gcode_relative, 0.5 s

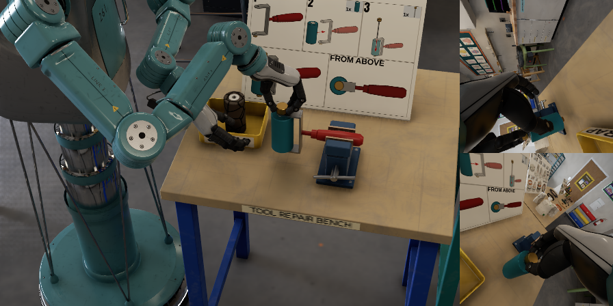R 509 -159 167, 0 1 -100, 100 3 0, 18, tips 15 30 124, 24 64 125, 6 62 125. L 406 -192 120, 72 24 -65, -31 95 0, 66, tips 15 -6 124, 21 -87 126, 4 -88 126. Base. Camera 494 -1429 1245, -6 72 -69, 100 4 -5

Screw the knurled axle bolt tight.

T1 G91 G1 X-0.3 Y0.4 Z1.7 A-0.1 B0.1 C19.1 S23.1
T1 M100 (thumb) -1.1 -18.5 4.4
T1 M100 (index) 1.1 10.8 1.7
T1 M100 (middle) 0.2 10.1 2.9
T2 G91 G1 X0.0 Y0.0 Z0.0 A0.0 B0.0 C0.0 S66.4
